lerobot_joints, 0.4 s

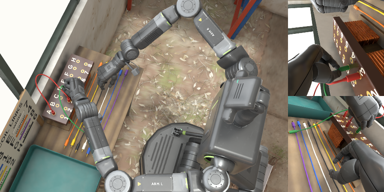R joints 109 33 -133 92 130 -11 -14, 539 -79 95, -5 25 -97, 72 68 14, 8, tips 15 31 124, 16 63 126, 6 44 74, -10 40 66, -22 39 60. L joints 83 23 -87 73 66 -25 -48, 694 16 161, 79 2 -61, -3 100 -1, 0, tips 14 -40 125, 16 -57 127, 7 -44 68, -10 -41 61, -22 -40 55. Torso joints 257. Base. Camera 341 439 1509, 1 -35 -94, -94 -32 10
{"right_j1.pos": 108.9, "right_j2.pos": 33.1, "right_j3.pos": -132.7, "right_j4.pos": 92.3, "right_j5.pos": 130.1, "right_j6.pos": -10.9, "right_j7.pos": -14.3, "right_grip.pos": 8, "right_thumb_x.pos": 14.9, "right_thumb_y.pos": 30.6, "right_thumb_z.pos": 124.2, "right_index_x.pos": 15.7, "right_index_y.pos": 63.1, "right_index_z.pos": 125.8, "right_middle_x.pos": 6.4, "right_middle_y.pos": 44.0, "right_middle_z.pos": 74.3, "right_ring_x.pos": -9.9, "right_ring_y.pos": 40.0, "right_ring_z.pos": 66.3, "right_little_x.pos": -21.7, "right_little_y.pos": 38.8, "right_little_z.pos": 59.9, "left_j1.pos": 83.2, "left_j2.pos": 23.3, "left_j3.pos": -87.0, "left_j4.pos": 72.7, "left_j5.pos": 65.7, "left_j6.pos": -25.2, "left_j7.pos": -47.6, "left_grip.pos": 0, "left_thumb_x.pos": 13.5, "left_thumb_y.pos": -40.0, "left_thumb_z.pos": 124.5, "left_index_x.pos": 15.7, "left_index_y.pos": -56.8, "left_index_z.pos": 126.8, "left_middle_x.pos": 6.5, "left_middle_y.pos": -44.0, "left_middle_z.pos": 68.0, "left_ring_x.pos": -10.0, "left_ring_y.pos": -41.3, "left_ring_z.pos": 60.6, "left_little_x.pos": -21.7, "left_little_y.pos": -40.1, "left_little_z.pos": 54.6, "t1.pos": 256.7, "forward.pos": 0.0, "left.pos": 0.0, "turn_left.pos": 0.0}

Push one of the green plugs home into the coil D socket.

{"right_j1.pos": 109.3, "right_j2.pos": 33.1, "right_j3.pos": -133.0, "right_j4.pos": 92.7, "right_j5.pos": 130.0, "right_j6.pos": -10.6, "right_j7.pos": -14.1, "right_grip.pos": 8, "right_thumb_x.pos": 15.0, "right_thumb_y.pos": 31.3, "right_thumb_z.pos": 124.2, "right_index_x.pos": 15.6, "right_index_y.pos": 63.4, "right_index_z.pos": 125.8, "right_middle_x.pos": 6.4, "right_middle_y.pos": 43.6, "right_middle_z.pos": 73.9, "right_ring_x.pos": -10.0, "right_ring_y.pos": 40.7, "right_ring_z.pos": 65.4, "right_little_x.pos": -21.5, "right_little_y.pos": 38.8, "right_little_z.pos": 59.8, "left_j1.pos": 84.0, "left_j2.pos": 23.5, "left_j3.pos": -86.9, "left_j4.pos": 73.5, "left_j5.pos": 65.7, "left_j6.pos": -27.0, "left_j7.pos": -46.9, "left_grip.pos": 7, "left_thumb_x.pos": 15.1, "left_thumb_y.pos": -30.6, "left_thumb_z.pos": 124.4, "left_index_x.pos": 14.8, "left_index_y.pos": -62.7, "left_index_z.pos": 125.7, "left_middle_x.pos": 6.5, "left_middle_y.pos": -43.9, "left_middle_z.pos": 73.8, "left_ring_x.pos": -10.0, "left_ring_y.pos": -39.3, "left_ring_z.pos": 65.0, "left_little_x.pos": -20.6, "left_little_y.pos": -38.8, "left_little_z.pos": 59.1, "t1.pos": 256.5, "forward.pos": 0.1, "left.pos": 0.0, "turn_left.pos": 0.0}
